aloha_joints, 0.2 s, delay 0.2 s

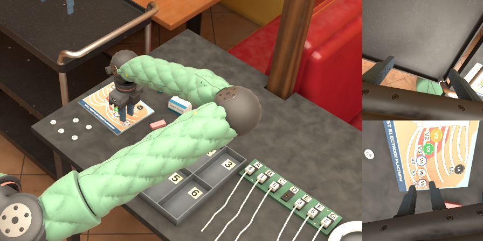R joints 117 34 -121 118 -77 67 -11, 660 -75 842, 0 0 -100, 100 -6 0, 26. L joints 107 52 -95 94 101 -97 42, 819 341 1001, 0 0 -100, 0 -100 0, 110. Torso joints 495. Camera -418 -920 2204, 60 36 -71, 55 -83 5
[1.865, 0.907, -1.660, 1.642, 1.755, -1.696, 0.739, 1.00, 2.042, 0.589, -2.104, 2.055, -1.337, 1.171, -0.199, 0.24, 0.495]

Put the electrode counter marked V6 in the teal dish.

[1.864, 0.906, -1.660, 1.642, 1.755, -1.695, 0.739, 1.00, 2.020, 0.589, -2.116, 2.057, -1.365, 1.155, -0.191, 0.24, 0.495]
